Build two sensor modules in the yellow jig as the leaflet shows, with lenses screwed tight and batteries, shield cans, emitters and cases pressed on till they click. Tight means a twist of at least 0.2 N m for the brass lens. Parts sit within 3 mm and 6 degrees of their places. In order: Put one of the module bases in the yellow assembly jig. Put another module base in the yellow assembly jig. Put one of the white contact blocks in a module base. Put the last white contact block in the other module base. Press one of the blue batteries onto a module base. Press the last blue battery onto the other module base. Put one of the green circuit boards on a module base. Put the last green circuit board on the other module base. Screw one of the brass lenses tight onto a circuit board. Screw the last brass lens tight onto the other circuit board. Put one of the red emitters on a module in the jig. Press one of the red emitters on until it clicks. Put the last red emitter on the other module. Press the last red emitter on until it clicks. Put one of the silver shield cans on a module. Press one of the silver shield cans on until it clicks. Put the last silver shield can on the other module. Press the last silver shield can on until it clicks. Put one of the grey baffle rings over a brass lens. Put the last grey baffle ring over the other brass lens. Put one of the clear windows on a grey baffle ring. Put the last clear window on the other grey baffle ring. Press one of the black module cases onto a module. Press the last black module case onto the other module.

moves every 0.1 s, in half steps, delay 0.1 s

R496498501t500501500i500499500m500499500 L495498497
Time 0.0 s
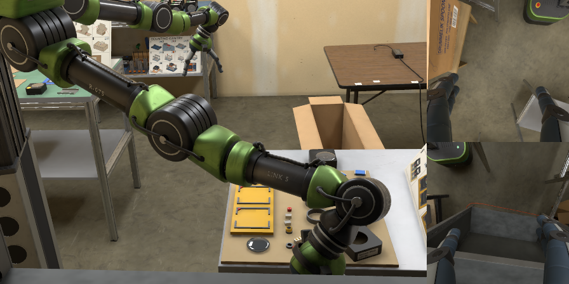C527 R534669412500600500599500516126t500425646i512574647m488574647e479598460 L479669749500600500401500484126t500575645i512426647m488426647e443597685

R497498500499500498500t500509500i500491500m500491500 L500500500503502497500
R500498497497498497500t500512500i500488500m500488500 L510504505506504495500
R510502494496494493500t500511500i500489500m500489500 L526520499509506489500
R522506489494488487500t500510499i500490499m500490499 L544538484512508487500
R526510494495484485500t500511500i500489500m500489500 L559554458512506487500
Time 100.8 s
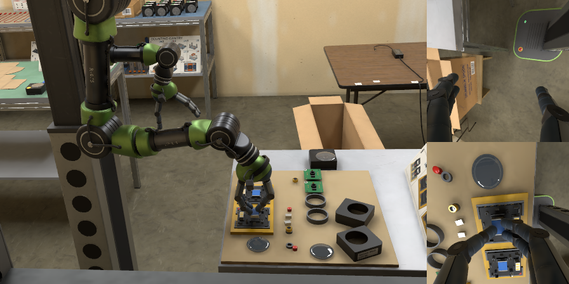C527 R516693531500600500401500511006t500490645i512513646m488513647e416645556 L458683660533594496406534511126t500575645i512426647m488426647e372611670

R500514500
R500512500
R500510500
hold
hold
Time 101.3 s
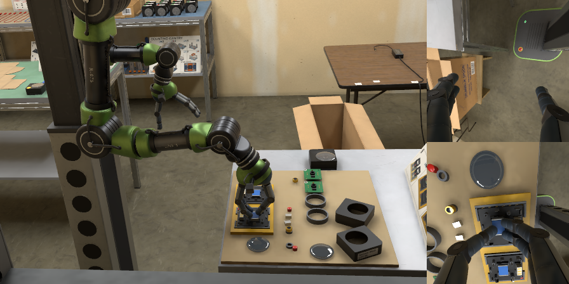C527 R516695531500600500401500511006t500491645i512514647m488513647e416645556 L458683660534594496406534511126t500575645i512426647m488426647e372611670

hold
R500508500
R500514500
R500518500
R500522500
R500524500
R500524500
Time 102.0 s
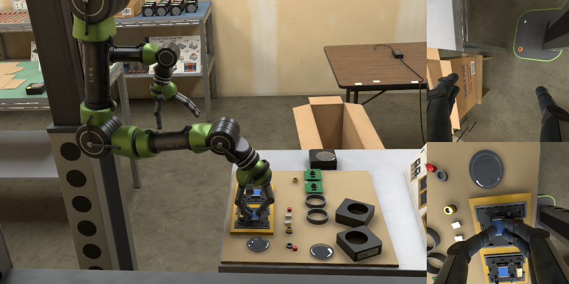C527 R516696532500600500401500511006t500491645i512514646m488513647e416645556 L458683660534594496407534511126t500575645i512426647m488426647e372611670

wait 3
R500516500t500518491i500485495m500484494
R500508500t500519490i500485494m500483493
R502504499t500513494i500489496m500488496
R502502499t500502499i500497499m500496499
Rt500493500i500502500m500502500
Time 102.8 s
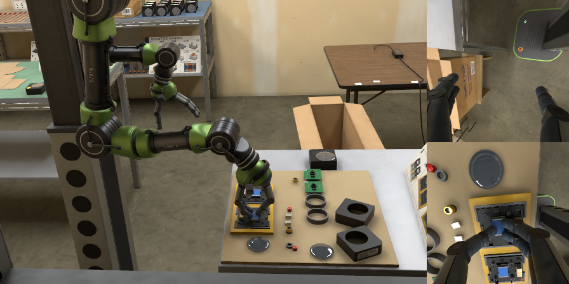C527 R516696532500600500401500511006t500490645i512513646m488513646e416645556 L458683660534594496407534511126t500575645i512426647m488426647e372612670

R500500500t500492501i500503501m500503501
Rt500492501m500503500
Rt500497501i500503501m500503501
R500494500m500503500
R501486502m500501500
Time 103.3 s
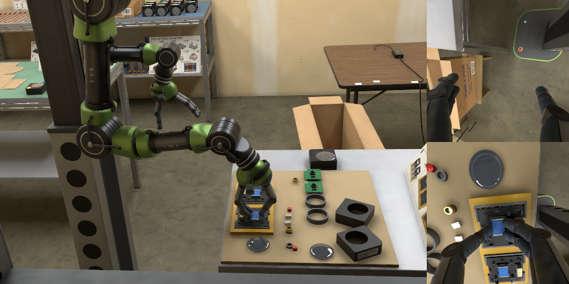C527 R516696531500600500401500511016t500483645i512516647m488515646e416645557 L458683660533594496406534511126t500575645i512426647m488426647e372612670

R504472505500496500500
R510462512500490500500t500496500i500504500m500504500
R526458530500476500500t500487500i500512500m500512500
R543462550500460500500t500481500i500518500m500518500
R562472573500442500500
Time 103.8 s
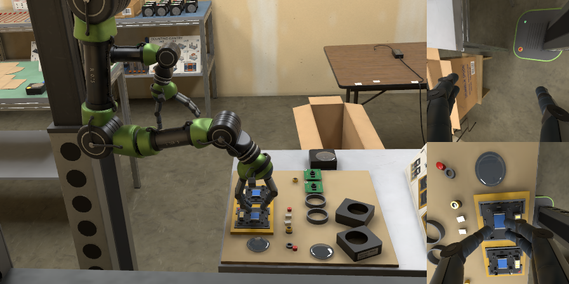C527 R518691533500600500400500506024t500479646i512520647m488520646e417645556 L458683660534594496406534511126t500575645i512426647m488426647e372611670

R577482590502428499500
R586490600502420499500m500504500
R591494607502416499500
R591498609502414499500
R591498609502414499500
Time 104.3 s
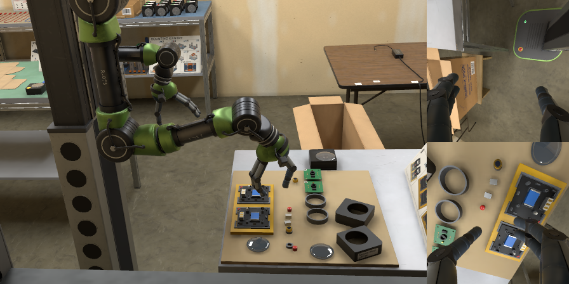C527 R534687552500600499410500456054t500464646i512535647m488535647e436646552 L458683660533594496406534511126t500575645i512426647m488426647e372611670

R591498609503412500500
R591498609503412500500
R591502609503412500500
R589508608502416499500
R582518599502422499500
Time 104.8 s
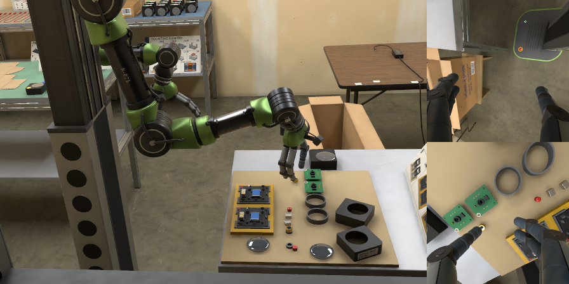C527 R550687571500600500445500416054t500463646i512535647m488535647e455644553 L458683660533594496406534511126t500575645i512426647m488426647e372611670

R571526587502432499500
R552526564502450499500
R532522541502466499500
R515514521
R506508510
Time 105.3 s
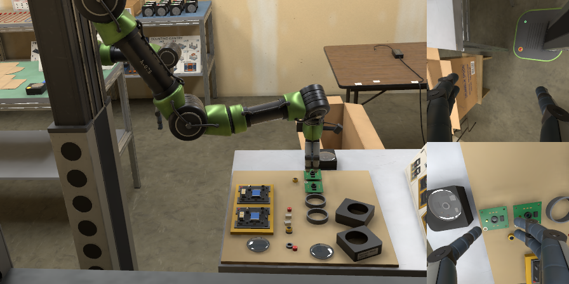C527 R564692587500600500486500401054t500463646i512535647m488535647e475636558 L459683660533594496406534511126t500575645i512426647m488426647e372611670

R501504504500496500500
hold
hold
hold
R499498498
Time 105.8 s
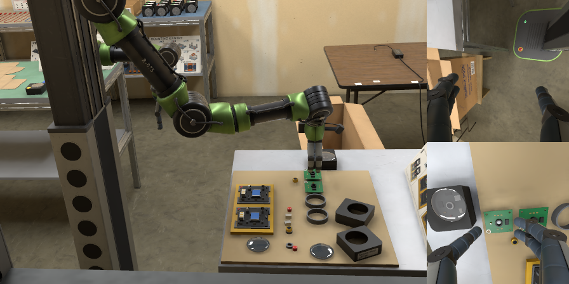C527 R565693588500600500490500401054t500463646i512535647m488535647e477635558 L459683660533594496406534511126t500575645i512426647m488426647e372611670

hold
hold
hold
R496498498
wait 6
R496506498t500501500i500499500m500499500
R496514498
R495524497502502499500
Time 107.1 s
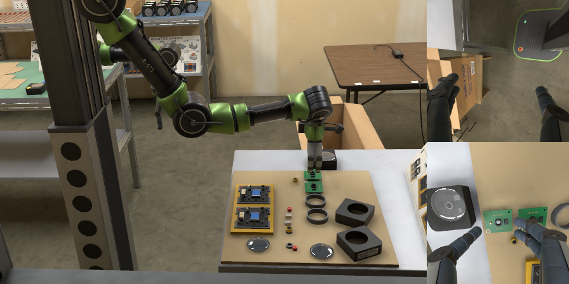C527 R564693588500600500490500401054t500464646i512535647m488535647e477635558 L459683660533594496406534511126t500575645i512426647m488426647e372611670

R496528498
R496528498
R497524500
R497518500
hold
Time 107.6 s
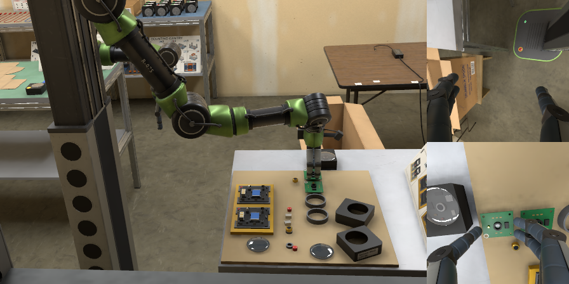C527 R564699588500600500489500401053t500464646i512535647m488534647e477635558 L459683660533594496406534511126t500575645i512426647m488426647e372611670

hold
hold
R497500500
Rt500505500i500495500m500495500
hold
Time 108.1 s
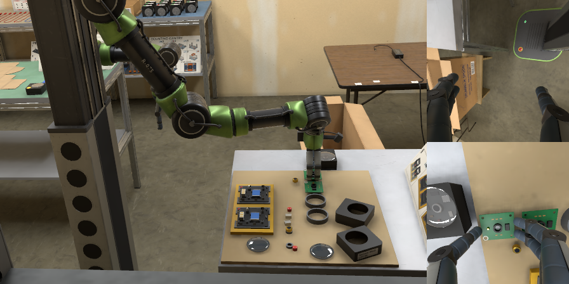C527 R564700588500600501489501401053t500464646i512535647m488534647e477635558 L459683660533594496406534511126t500575645i512426647m488426647e372611670

Rt500505500i500494500m500495500
Rt500506500i500500499m500501500
Rt500506500
Rt500506500i500502500
R499502498t500506500
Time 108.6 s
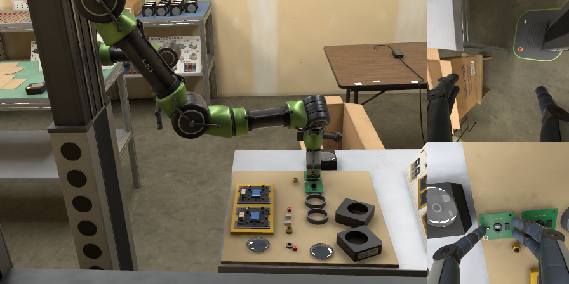C527 R564700588500600501489501401043t500472646i512532646m488532647e477635558 L459683660533594496406534511126t500575645i512426647m488426647e372611670

Rt500503499i500498500m500497500
Rt500508497i500493499m500493499
Rt500512496i500489498m500489498
Rt500513496m500489498
hold
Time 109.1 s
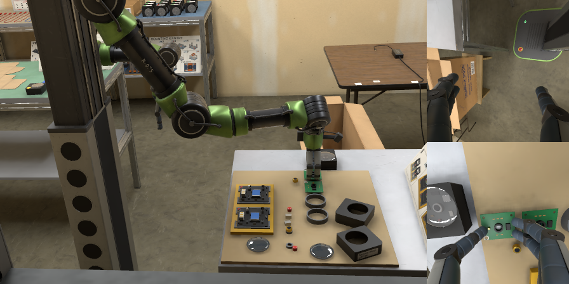C527 R564700588500600501489501401040t500474645i512531647m488531647e477635558 L458683660533594496406534511126t500575645i512426647m488426647e372611670

hold
Ri500490498m500490498
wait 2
R496494498
R490484495
R474470485
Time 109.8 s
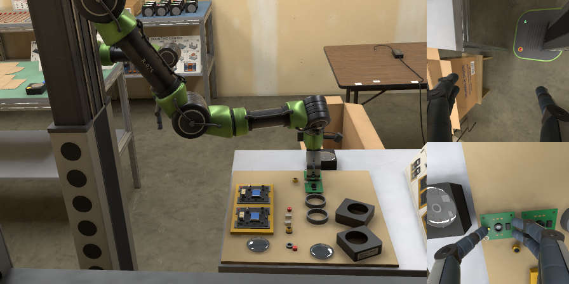C527 R564700588500600500489500401039t500475645i512531647m488531647e477635558 L459683660533594496406534511126t500575645i512426647m488426647e372611670

R455456472
R425456456t500507498i500492499m500492499
R401460440t500506499i500493499m500493499
R401474440t500497504i500500502m500500502
R430486458t500496504i500500502m500500502
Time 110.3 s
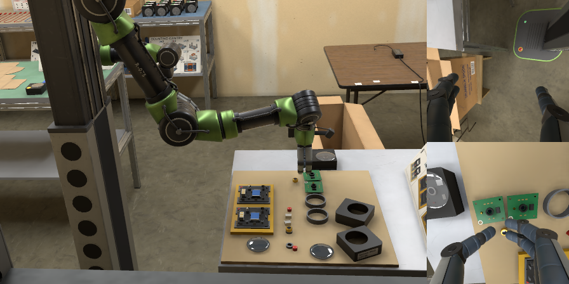C527 R552692581501600501489501401011t500490641i512518644m488518644e462642554 L459683660533594496406534511126t500575645i512426647m488426647e372611670

R462494477t500498503i500499502m500499502
Rt500502501i500497500m500496500
Rt500504500i500496500m500495500
Rt500504500i500495500m500495500
Rt500504500m500496500
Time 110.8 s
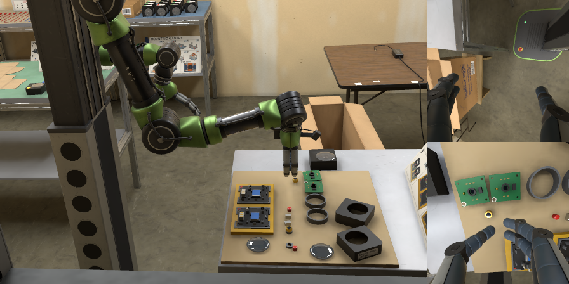C527 R546691577501600501489501401012t500488645i512517646m488516646e458643554 L458683660533594496406534511126t500575645i512426647m488426647e372611670

Rt500504500i500496500m500495500
Rt500504500i500495500m500495500
Rt500504500i500495500m500495500
R503500497t500488500i500506500m500507500
R512500495t500479500i500516500m500517500
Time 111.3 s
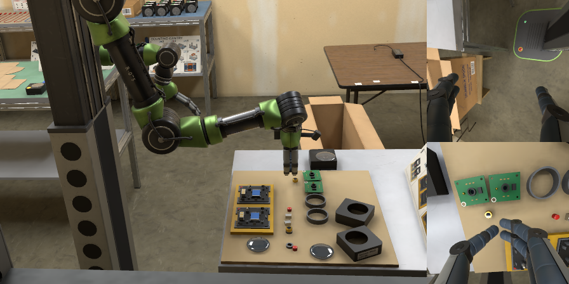C527 R546691576500600501489501401000t500493645i512511647m488510647e458643554 L458683660533594496406534511126t500575645i512426647m488426647e372611670

R528500487t500475500i500521500m500522500
R550502478i500516500
R565504471
R573506469
R565506471
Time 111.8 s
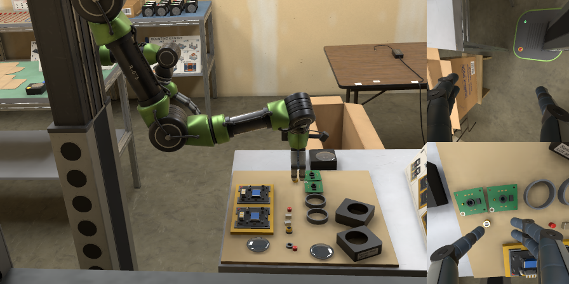C527 R554692573500600501489501401046t500468645i512531647m488531647e467640553 L458683660533594496406534511126t500575645i512426647m488426647e372611670

R547506478499498498500
R528504487
hold
R503500497500500500500
hold
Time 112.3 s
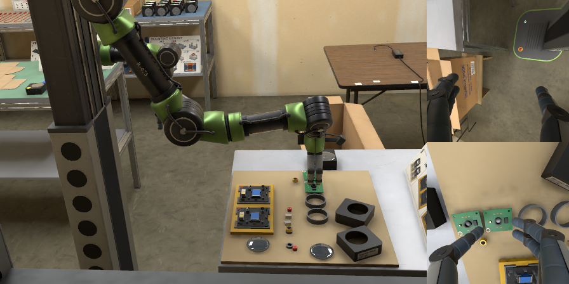C527 R562693570500600500490500401048t500467645i512532647m488532647e473637552 L459683660533594496406534511126t500575645i512426647m488426647e372611670

hold
hold
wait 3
R499506498
R500516497
R499524496
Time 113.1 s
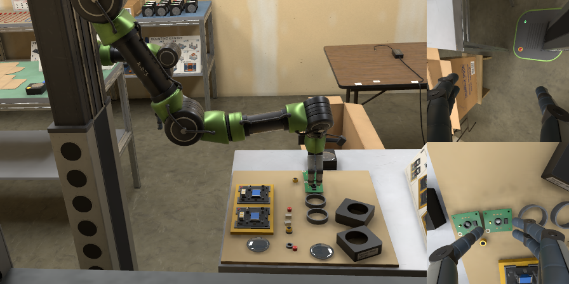C527 R562694570500600500490500401048t500467645i512532647m488532647e474637552 L459683660533594496406534511126t500575645i512426647m488426647e372611670

R499528496497500500500
R499528498
R497524500
R498518501
hold
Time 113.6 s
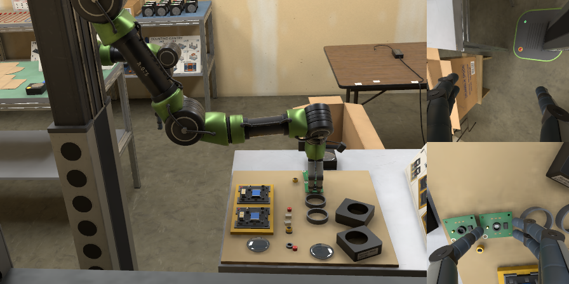C527 R562698569500600499490499401048t500467645i512532647m488532647e474637552 L459683660533594496406534511126t500575645i512426647m488426647e372611670

hold
R497502500
hold
hold
hold
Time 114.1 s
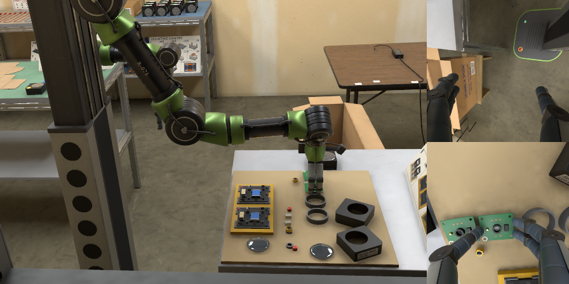C527 R562700569500600499490499401048t500467645i512532647m488532647e474637552 L459683660533594496406534511126t500575645i512426647m488426647e372611670

Rt500504500i500496500m500496500
Rt500505500i500495500m500495500
hold
Rt500505500i500495500m500495500
Rt500500501i500499500m500495500
Rt500501500m500499500
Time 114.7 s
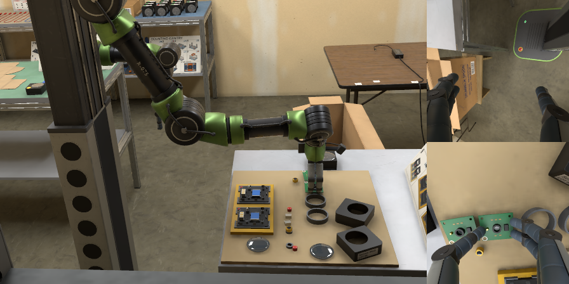C527 R562699569500600499490499401041t500470646i512528647m488528647e474637552 L458683660533594496406534511126t500575645i512426647m488426647e372611670

Rt500506499i500495499m500496499
Rt500511497i500492498m500492498
Rt500514496i500489497m500489497
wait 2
R497496500
R493488498
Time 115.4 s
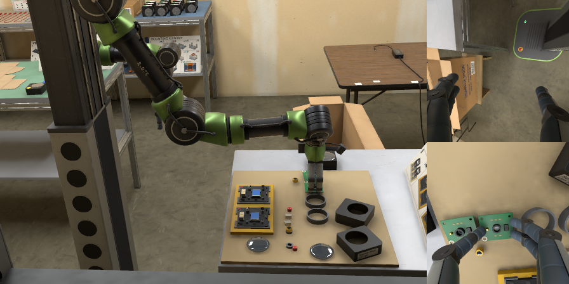C527 R562700569500600499490499401039t500471645i512528647m488528647e474637552 L458683660533594496406534511126t500575645i512426647m488426647e372611670

R480474496
R461462491t500511497i500490498m500490498
R433458486t500507498i500494499m500494499
R411460482t500496503i500502502m500502502
R423472484t500497504i500500503m500500503
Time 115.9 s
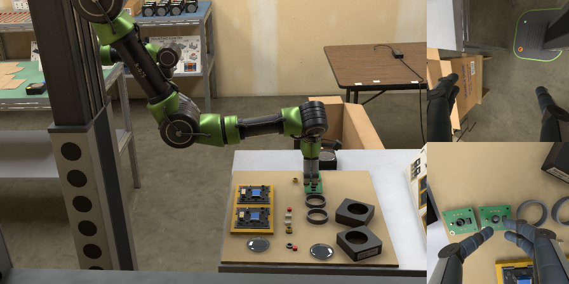C527 R557695568500600499490499401014t500485642i512517644m488517644e469639552 L459683660533594496406534511126t500575645i512426647m488426647e372611670

R451484489t500497503
Rt500502502i500497501m500497501
R494498500501500502500t500504501i500495500m500495500
Rt500504501i500494500m500494500
Rt500506500i500495500m500495500
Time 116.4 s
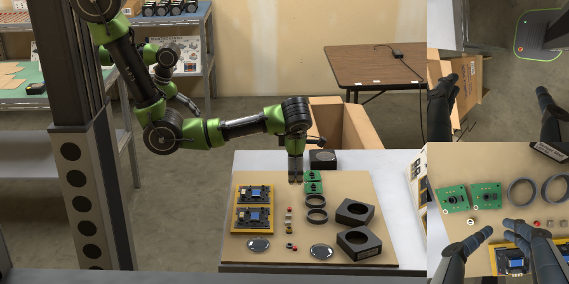C527 R548692566500600499490499401015t500484646i512516647m488516647e460642551 L458683660533594496406534511126t500575645i512426647m488426647e372611670

Rt500506500i500495500m500495500
Rt500506500i500494500m500494500
Rt500506500i500495500m500494500
R501498504t500491500i500508500m500507500
R509498516500498500500t500481500i500518500m500518500
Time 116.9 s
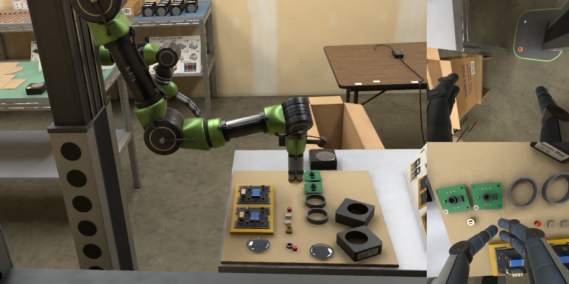C527 R548692566500600500489500401000t500493646i512507647m488507647e460642551 L458683660533594496406534511126t500575645i512426647m488426647e372611670

R523498536500496500500t500477500i500522500m500523500
R539498561500494500500
R552500582500492500500t500492499
R558506590502490499500
R552510582502490499500
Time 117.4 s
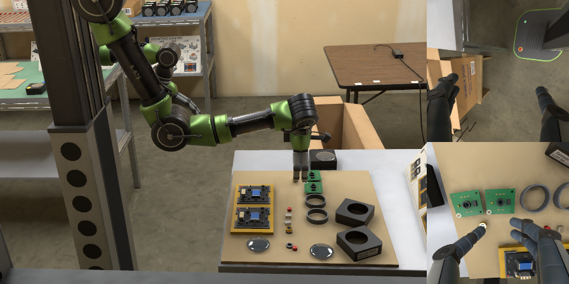C527 R553692574500600500492500400043t500469646i512529647m488530647e466640553 L458683660533594496406534511126t500575645i512426647m488426647e372611670

R538512560
R522510539
R510508521
hold
hold
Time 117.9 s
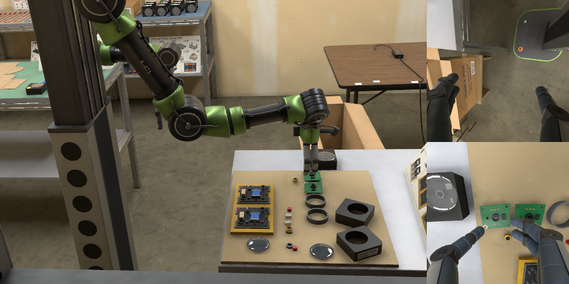C527 R561694586500600500497500400045t500468645i512530647m488531647e475636557 L459683660533594496406534511126t500575645i512426647m488426647e372611670

hold
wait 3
R500506500500498500500
R500514500
R500520500
R500522500
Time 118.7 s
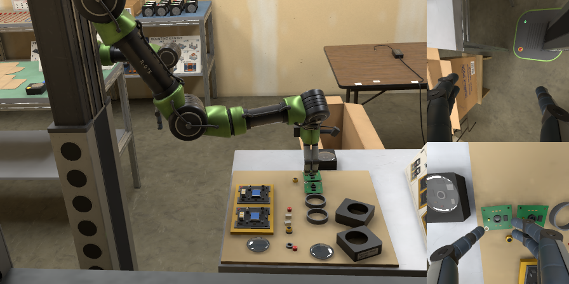C527 R561695586500600500497500400045t500468645i512530647m488531647e475636557 L459683660533594496406534511126t500575645i512426647m488426647e372611670

R500520500
R497518500
R497514500
R497510500
R497506503500502500500
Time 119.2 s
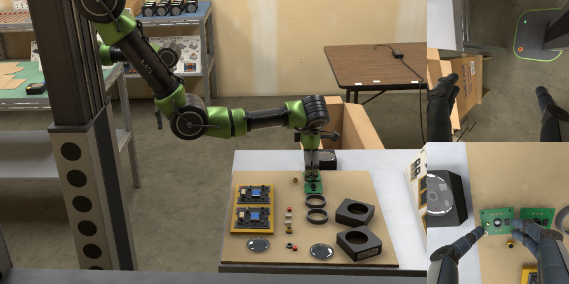C527 R561699586500600500497500400045t500468645i512530647m488531647e475636557 L459683660533594496406534511126t500575645i512426647m488426647e372611670

R497502505500504500500
R498500510500508500500
R498500513500510500500m500499499
R496500514500512500500
R496500514500512500500i500499499
